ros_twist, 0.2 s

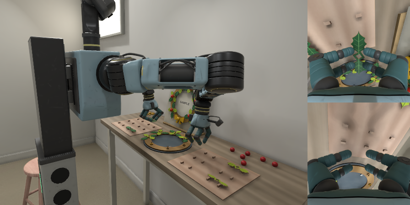R 403 -243 50, -12 -3 -99, -96 -26 12, 26, tips 19 -21 109, 19 21 109, -19 21 109, -19 -21 109. L 422 125 46, 13 -8 -99, 97 -20 15, 16, tips 19 16 108, 19 -16 110, -19 -16 109, -19 17 109. Base. Camera -178 -749 397, 56 80 -22, 82 -57 1

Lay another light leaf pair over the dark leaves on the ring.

right_twist: {linear: {x: -0.073, y: -0.152, z: -0.001}, angular: {x: -0.02, y: 0.11, z: -0.31}}
right_gripper: {position: 0.026}
right_thumb: {thumb_x: 0.000, thumb_y: 0.000, thumb_z: 0.000}
right_index: {index_x: 0.000, index_y: 0.000, index_z: 0.000}
right_middle: {middle_x: 0.000, middle_y: 0.000, middle_z: 0.000}
right_ring: {ring_x: 0.000, ring_y: 0.000, ring_z: 0.000}
left_twist: {linear: {x: -0.006, y: -0.285, z: 0.003}, angular: {x: 0.14, y: 0.09, z: -1.71}}
left_gripper: {position: 0.001}
left_thumb: {thumb_x: 0.000, thumb_y: 0.000, thumb_z: 0.000}
left_index: {index_x: 0.000, index_y: 0.000, index_z: 0.000}
left_middle: {middle_x: 0.000, middle_y: 0.000, middle_z: 0.000}
left_ring: {ring_x: 0.000, ring_y: 0.000, ring_z: 0.000}
cmd_vel: {linear: {x: 0.000, y: 0.000}, angular: {z: 0.00}}
